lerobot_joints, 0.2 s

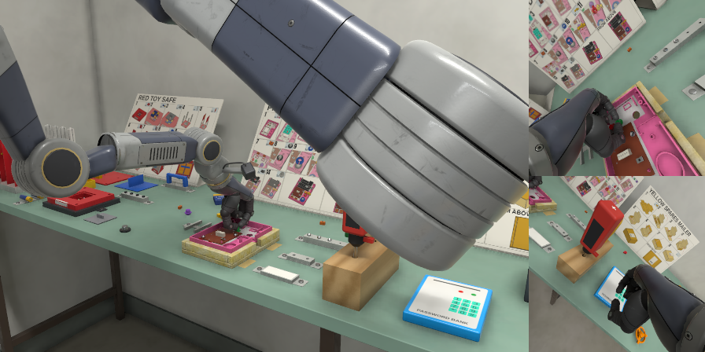R joints 96 58 -107 100 53 -44 3, 435 -353 130, 0 0 -100, 99 17 0, 4, tips 18 33 106, 18 61 108, 6 44 74, -10 40 66, -21 39 59. L joints -28 27 22 59 -19 -51 12, 580 94 24, -6 4 -100, -100 0 6, 0, tips 18 -34 107, 19 -54 108, 7 -44 68, -10 -41 60, -21 -41 54. Torso joints 706. Base. Camera -206 -532 428, 79 55 -27, 57 -82 -1
{"right_j1.pos": 95.6, "right_j2.pos": 58.3, "right_j3.pos": -107.3, "right_j4.pos": 100.0, "right_j5.pos": 53.2, "right_j6.pos": -43.8, "right_j7.pos": 3.5, "right_grip.pos": 5, "right_thumb_x.pos": 17.9, "right_thumb_y.pos": 32.9, "right_thumb_z.pos": 106.3, "right_index_x.pos": 17.9, "right_index_y.pos": 61.0, "right_index_z.pos": 108.2, "right_middle_x.pos": 6.5, "right_middle_y.pos": 43.6, "right_middle_z.pos": 74.2, "right_ring_x.pos": -9.9, "right_ring_y.pos": 40.1, "right_ring_z.pos": 66.0, "right_little_x.pos": -21.5, "right_little_y.pos": 38.8, "right_little_z.pos": 59.3, "left_j1.pos": -28.4, "left_j2.pos": 26.6, "left_j3.pos": 22.4, "left_j4.pos": 59.1, "left_j5.pos": -18.5, "left_j6.pos": -51.2, "left_j7.pos": 11.7, "left_grip.pos": 0, "left_thumb_x.pos": 17.8, "left_thumb_y.pos": -33.9, "left_thumb_z.pos": 106.7, "left_index_x.pos": 18.8, "left_index_y.pos": -54.0, "left_index_z.pos": 107.9, "left_middle_x.pos": 6.8, "left_middle_y.pos": -43.9, "left_middle_z.pos": 67.6, "left_ring_x.pos": -9.8, "left_ring_y.pos": -41.0, "left_ring_z.pos": 60.1, "left_little_x.pos": -21.1, "left_little_y.pos": -40.5, "left_little_z.pos": 54.3, "t1.pos": 706.3, "forward.pos": 0.0, "left.pos": 0.0, "turn_left.pos": 0.0}

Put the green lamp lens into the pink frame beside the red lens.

{"right_j1.pos": 95.6, "right_j2.pos": 58.3, "right_j3.pos": -107.3, "right_j4.pos": 100.0, "right_j5.pos": 53.2, "right_j6.pos": -43.8, "right_j7.pos": 3.5, "right_grip.pos": 5, "right_thumb_x.pos": 18.0, "right_thumb_y.pos": 32.2, "right_thumb_z.pos": 106.3, "right_index_x.pos": 17.6, "right_index_y.pos": 60.9, "right_index_z.pos": 108.2, "right_middle_x.pos": 6.4, "right_middle_y.pos": 43.8, "right_middle_z.pos": 73.7, "right_ring_x.pos": -10.0, "right_ring_y.pos": 40.7, "right_ring_z.pos": 65.5, "right_little_x.pos": -21.2, "right_little_y.pos": 38.9, "right_little_z.pos": 59.3, "left_j1.pos": -28.3, "left_j2.pos": 26.7, "left_j3.pos": 22.4, "left_j4.pos": 59.0, "left_j5.pos": -18.5, "left_j6.pos": -51.2, "left_j7.pos": 11.7, "left_grip.pos": 2, "left_thumb_x.pos": 17.8, "left_thumb_y.pos": -31.9, "left_thumb_z.pos": 106.7, "left_index_x.pos": 18.8, "left_index_y.pos": -56.0, "left_index_z.pos": 107.9, "left_middle_x.pos": 6.8, "left_middle_y.pos": -43.9, "left_middle_z.pos": 67.5, "left_ring_x.pos": -10.0, "left_ring_y.pos": -41.3, "left_ring_z.pos": 60.7, "left_little_x.pos": -20.7, "left_little_y.pos": -40.5, "left_little_z.pos": 54.2, "t1.pos": 706.3, "forward.pos": 0.1, "left.pos": 0.0, "turn_left.pos": 0.0}
